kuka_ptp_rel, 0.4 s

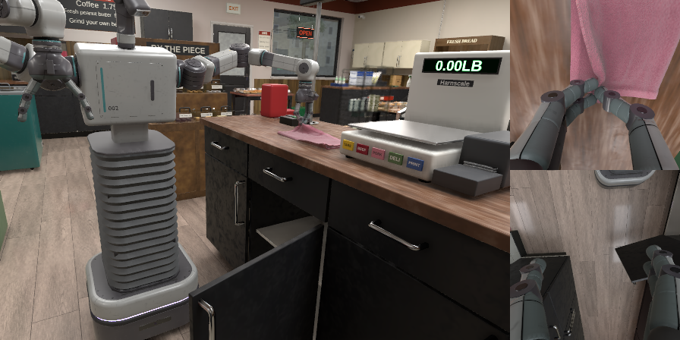R joints 144 57 -122 106 -68 90 132, 489 -251 1059, 0 0 -100, 0 100 0, 126, tips 0 -75 146, 12 74 147, -12 74 147. L joints 70 124 -73 92 -73 81 -120, 271 715 961, 0 0 -100, 2 -100 0, 0, tips 0 8 146, 12 -4 147, -12 -4 147. Torso joints 198. Camera 1464 -238 1185, -82 49 -30, 50 86 3

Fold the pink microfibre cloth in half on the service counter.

L: PTP_REL {A1 -2.50, A2 -2.61, A3 3.13, A4 0.97, A5 -0.18, A6 -0.41, A7 15.39}
